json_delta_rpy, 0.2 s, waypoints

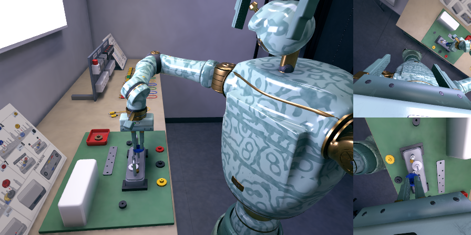R 414 -251 152, 1 1 -100, 94 -35 0, 13. L 298 106 595, 17 0 -99, 0 -100 0, 110. Base. Camera 594 389 631, -40 -78 -48, -90 44 4

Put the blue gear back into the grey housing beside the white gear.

{"right": {"position": {"x": 0.9, "y": -8.5, "z": -7.4}, "rotation": {"roll": -0.4, "pitch": -0.1, "yaw": 0.0}, "grip": 0.07}, "left": {"position": {"x": 0.2, "y": 0.8, "z": -0.1}}}
